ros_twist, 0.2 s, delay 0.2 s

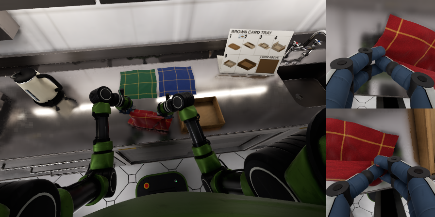R 459 -79 123, 16 -3 -99, -17 -99 1, 0, tips 0 -4 144, 12 0 146, -12 4 147. L 521 130 123, 17 -1 -99, -3 -100 0, 0, tips 0 1 143, 12 -3 147, -12 0 145. Base. Camera 98 -9 873, 48 -7 -88, -15 -99 0

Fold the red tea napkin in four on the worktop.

right_twist: {linear: {x: 0.074, y: -0.019, z: -0.057}, angular: {x: 0.02, y: 0.08, z: 0.00}}
right_gripper: {position: 0.001}
right_thumb: {thumb_x: 0.000, thumb_y: 0.000, thumb_z: 0.000}
right_index: {index_x: 0.000, index_y: 0.000, index_z: 0.000}
right_middle: {middle_x: 0.000, middle_y: 0.000, middle_z: 0.000}
left_twist: {linear: {x: 0.070, y: -0.020, z: -0.059}, angular: {x: -0.01, y: 0.08, z: 0.00}}
left_gripper: {position: 0.000}
left_thumb: {thumb_x: 0.000, thumb_y: 0.000, thumb_z: 0.000}
left_index: {index_x: 0.000, index_y: 0.000, index_z: 0.000}
left_middle: {middle_x: 0.000, middle_y: 0.000, middle_z: 0.000}
cmd_vel: {linear: {x: 0.000, y: 0.000}, angular: {z: 0.00}}
